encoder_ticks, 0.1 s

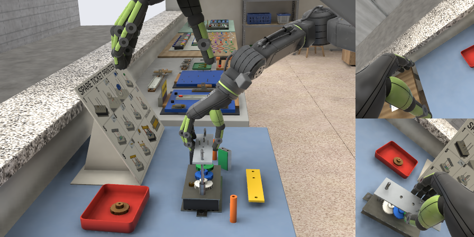R joints 102 67 -111 114 61 -53 61, 500 -278 129, 0 9 -100, 100 -1 0, 39, tips 14 20 124, 21 74 125, 4 73 125, -13 73 122, -28 71 109. L joints 111 20 -73 80 -107 98 -124, 551 66 410, 0 0 -100, -100 0 0, 96, tips 15 12 123, 21 -106 124, 4 -106 125, -13 -107 122, -28 -104 102. Torso joints 417. Base. Camera 503 619 513, 6 -94 -33, -100 -5 -3
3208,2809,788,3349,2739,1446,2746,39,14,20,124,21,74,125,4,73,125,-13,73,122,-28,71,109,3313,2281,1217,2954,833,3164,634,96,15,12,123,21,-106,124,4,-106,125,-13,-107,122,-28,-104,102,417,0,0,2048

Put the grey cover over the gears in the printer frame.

3171,2804,782,3343,2697,1472,2772,24,13,41,119,21,62,123,4,67,123,-12,69,121,-28,70,109,3313,2281,1217,2954,833,3164,634,96,15,12,123,21,-106,124,4,-106,125,-13,-107,122,-28,-104,102,417,0,0,2048
